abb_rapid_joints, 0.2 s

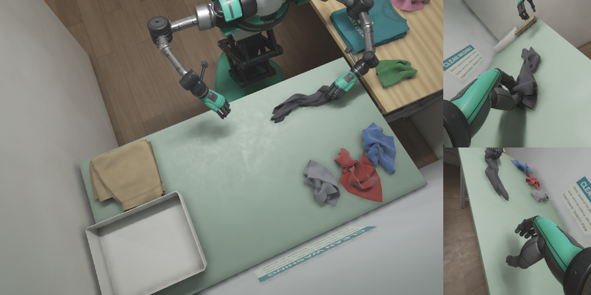R joints 99 99 -70 107 117 -71 -37, 458 -408 122, -1 0 -100, 71 70 0, 60, tips 15 9 124, 21 84 126, 4 84 125, -12 85 122, -27 87 109. L joints 72 55 -54 93 115 -59 -55, 572 137 28, 8 -33 -94, -23 91 -34, 0, tips 17 -48 120, 21 -63 126, 4 -60 125, -12 -54 122, -27 -56 109. Torso joints 134. Base. Camera 944 -578 1206, -27 10 -96, 40 92 -2
T_ROB_R: MoveAbsJ [98.6,98.7,-70.3,107.1,116.6,-71.5,-36.8], vmax, fine, tool0;
T_ROB_R: g_MoveTo 59.9;
T_ROB_R: Set_thumb [15.0,9.2,124.2];
T_ROB_R: Set_index [20.9,84.0,125.6];
T_ROB_R: Set_middle [3.9,84.2,125.3];
T_ROB_R: Set_ring [-12.4,84.8,121.7];
T_ROB_R: Set_little [-27.5,86.7,109.4];
T_ROB_L: MoveAbsJ [71.6,54.8,-54.4,93.2,115.0,-58.6,-54.6], vmax, fine, tool0;
T_ROB_L: g_MoveTo 0.0;
T_ROB_L: Set_thumb [17.4,-48.3,120.1];
T_ROB_L: Set_index [20.9,-62.7,126.0];
T_ROB_L: Set_middle [4.4,-60.2,125.1];
T_ROB_L: Set_ring [-12.3,-54.1,121.9];
T_ROB_L: Set_little [-27.1,-56.2,109.5];
Set_torso [134.0];
Set_base [0.0,0.0,0.0];

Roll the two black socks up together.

T_ROB_R: MoveAbsJ [98.6,98.7,-70.4,107.1,116.6,-71.4,-36.9], vmax, fine, tool0;
T_ROB_R: g_MoveTo 60.0;
T_ROB_R: Set_thumb [15.0,9.3,124.2];
T_ROB_R: Set_index [20.9,83.9,125.5];
T_ROB_R: Set_middle [3.9,84.6,125.3];
T_ROB_R: Set_ring [-12.4,84.4,121.7];
T_ROB_R: Set_little [-27.1,86.1,109.1];
T_ROB_L: MoveAbsJ [73.8,54.9,-54.2,94.4,114.7,-59.5,-51.7], vmax, fine, tool0;
T_ROB_L: Set_thumb [18.9,-68.3,108.5];
T_ROB_L: Set_index [20.1,-41.1,117.4];
T_ROB_L: Set_middle [4.5,-52.0,121.6];
T_ROB_L: Set_ring [-12.4,-54.5,122.0];
